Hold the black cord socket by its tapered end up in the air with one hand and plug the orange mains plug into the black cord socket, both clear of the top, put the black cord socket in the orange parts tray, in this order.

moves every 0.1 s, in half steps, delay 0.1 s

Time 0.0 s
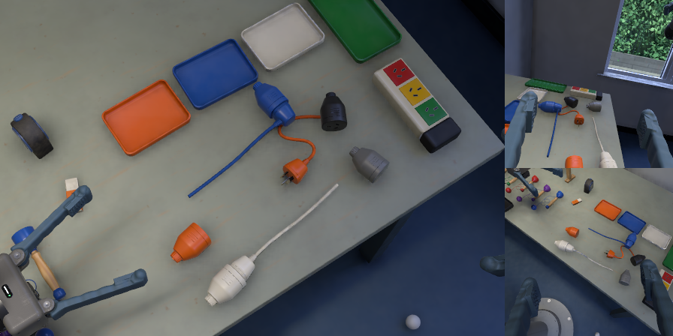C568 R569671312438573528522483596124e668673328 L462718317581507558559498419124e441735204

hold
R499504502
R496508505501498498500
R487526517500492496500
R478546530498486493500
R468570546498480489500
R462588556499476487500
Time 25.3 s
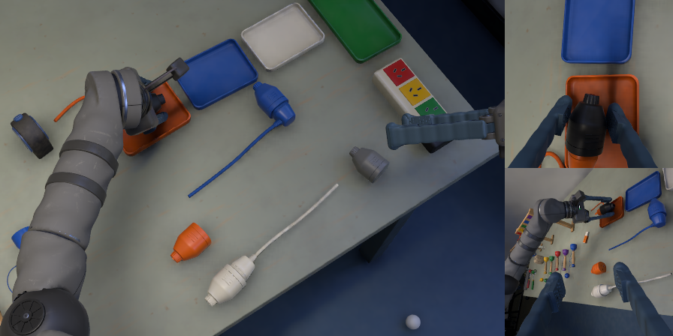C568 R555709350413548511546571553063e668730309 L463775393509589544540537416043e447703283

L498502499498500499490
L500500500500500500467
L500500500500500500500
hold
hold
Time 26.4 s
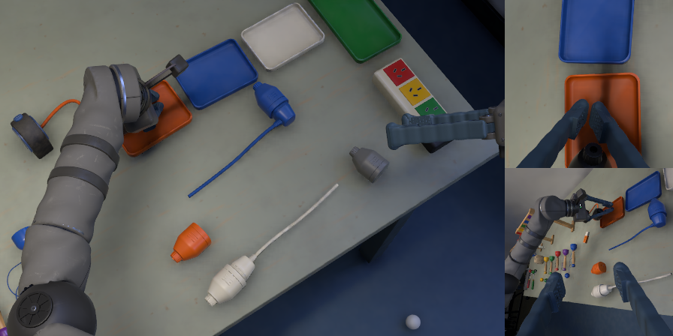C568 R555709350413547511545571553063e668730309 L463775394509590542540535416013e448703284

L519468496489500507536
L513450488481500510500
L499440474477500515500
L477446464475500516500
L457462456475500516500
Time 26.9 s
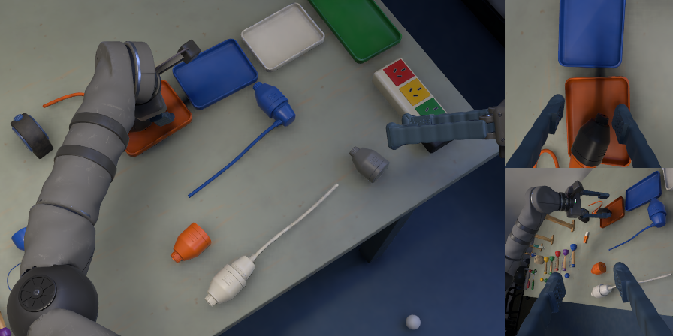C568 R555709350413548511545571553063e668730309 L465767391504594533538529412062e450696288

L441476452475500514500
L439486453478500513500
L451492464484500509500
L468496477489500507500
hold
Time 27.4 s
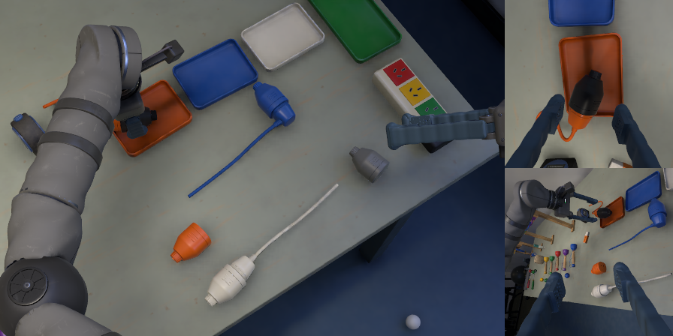C568 R555709350413547511545571553063e668730309 L454762382495598518536519409062e448688288

L493498495
hold
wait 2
L501504503499502502500
L502508505499506504500
L505518510498516510500
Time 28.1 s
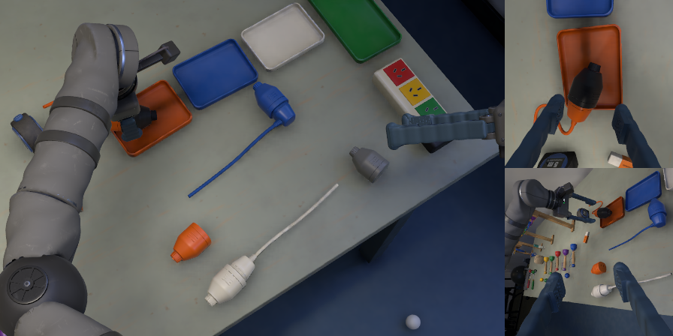C568 R555709350413547511545571553063e668730309 L453762381494598517536518408062e448688288

L507528515498524516500
L506542517498524516500
L502550518499520515500
L497554514
L494550511
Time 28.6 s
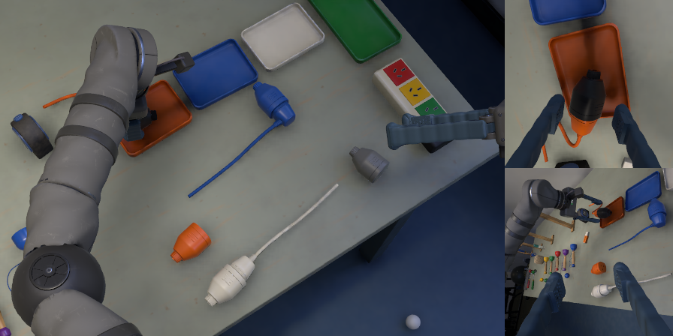C568 R555709350413548511546571553063e668730309 L454769384487598516521519404062e453690292

L495536507
L498522506
L499510502
hold
hold
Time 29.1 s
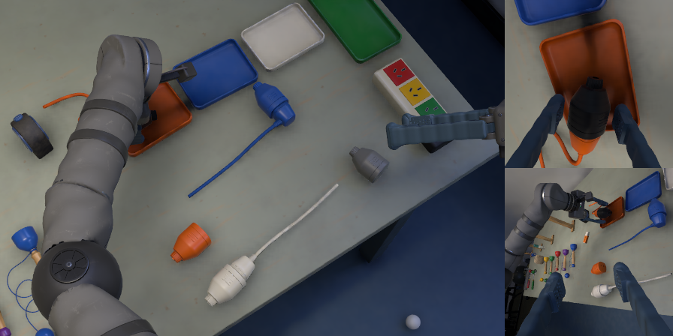C568 R555709350413548511546571553063e668730309 L453776386486598517519519404062e457694294

L500500500500500500460
L500500500500500500460
L500500500500500500460
hold
L500500500500500500460
L500500500500500500460
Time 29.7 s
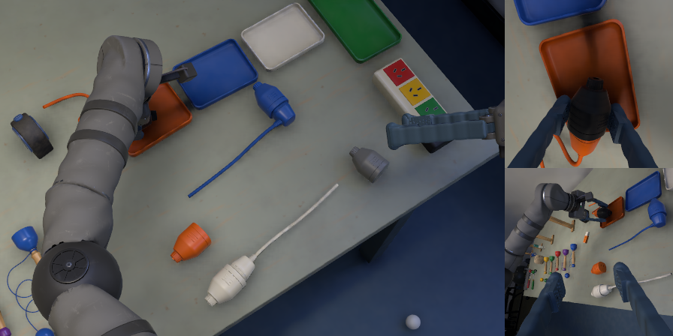C568 R555709350413547511545571553063e668730309 L453776386486598517519519404046e456694294

L500500500500500500490
L500500500500500500490
L500500500500500500490
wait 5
L500496500
L502492501503496499500
L509488505506490496500
L516486508511482493500
L524492511516476491500
L526498510520472493500
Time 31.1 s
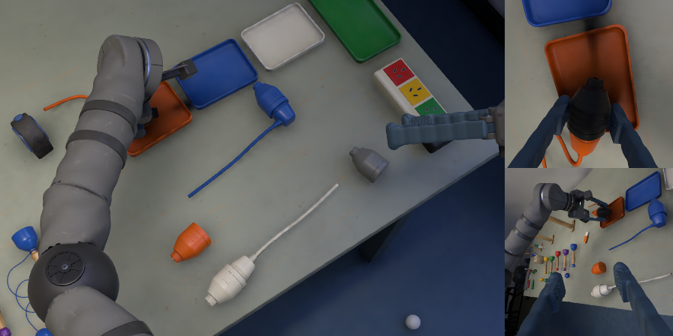C568 R555709350413547511545571553063e668730309 L455774387487597519524522405046e455694293

L522506509518476492500
L515510506513484494500
L509512504
L506510502503496499500
hold
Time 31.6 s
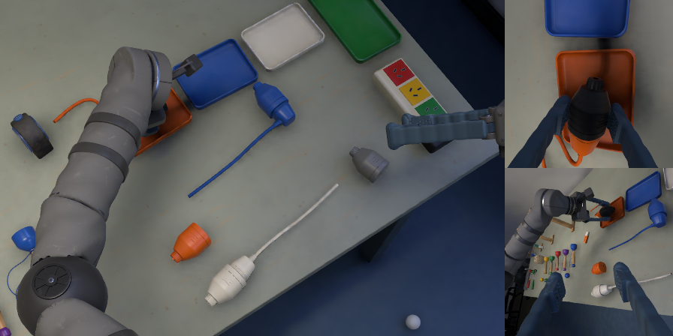C568 R555709350413547511545571553063e668730309 L459775388488595527538530413046e452696290

L500502500
hold
hold
L500500500500500500513
hold
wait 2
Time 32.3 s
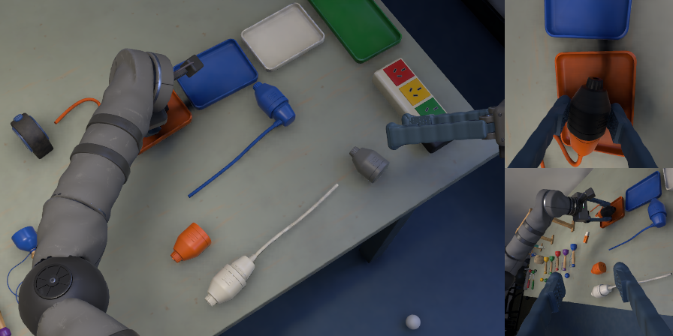C568 R555709350413547511545571553063e668730309 L459776388487595527539530413046e453696290

hold
hold
L500498500
L501494498
L501482496
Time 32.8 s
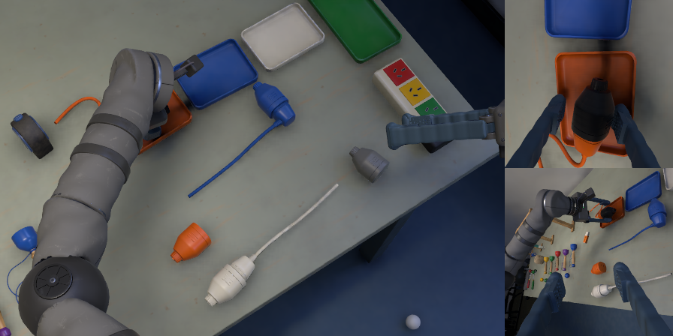C568 R555709350413547511545571553063e668730309 L459776388487595527539530413059e453696290

L503468493
L505450487
L506438483
L509426476
L511414472
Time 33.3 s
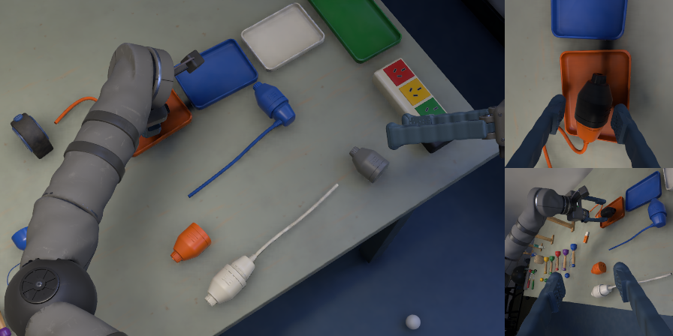C568 R555709350413547511545571553063e668730309 L460769386487595528539530413059e449692288

L510406468
L510404468
L509418471
L508442479
L504468489
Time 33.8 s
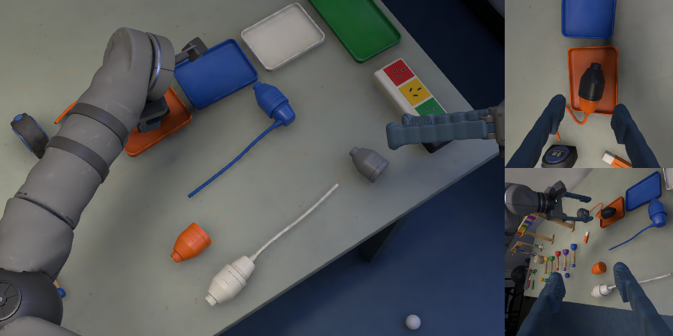C568 R555709350413547511545571553063e668730309 L462750380487595528539531413059e443682283

L502486494
hold
hold
hold
hold
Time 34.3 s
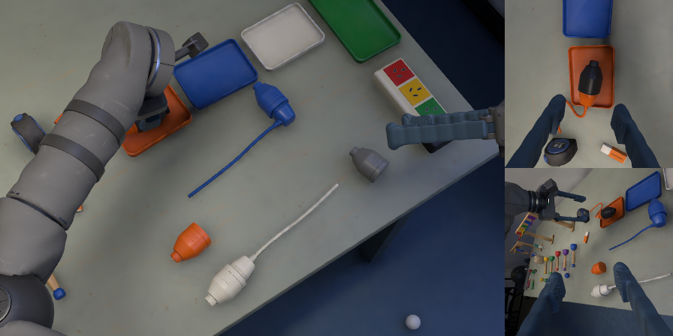C568 R555709350413547511545571553063e668730309 L462746379487595527539530413059e442680282

hold
hold
hold
hold
hold
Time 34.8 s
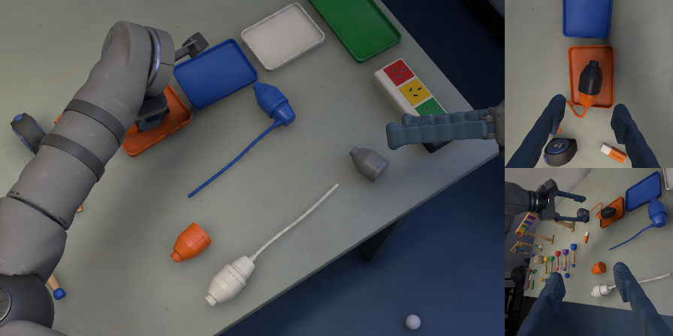C568 R555709350413547511545571553063e668730309 L462746379487595527539530413059e442680282

hold
hold
hold
hold
hold
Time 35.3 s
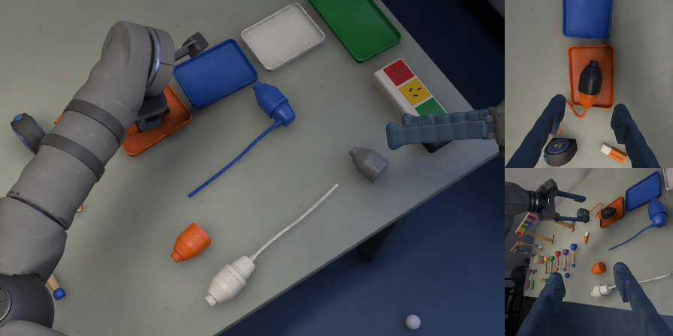C568 R555709350413547511545571553063e668730309 L462746379487595527539530413059e442680282

done
